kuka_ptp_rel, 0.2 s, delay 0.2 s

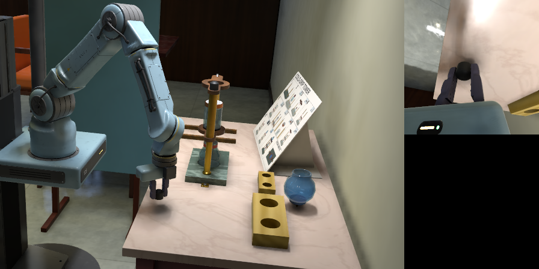R joints 24 38 -11 110 2 38 0, 476 -254 39, 0 0 -100, 79 62 0, 26. Torso joints 417. Camera 671 -1548 702, -7 94 -35, 99 10 7

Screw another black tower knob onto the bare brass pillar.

PTP_REL {A1 0.33, A2 -5.12, A3 3.29, A4 0.65, A5 -5.38, A6 4.58, A7 -10.09}
GRIP(15.5)
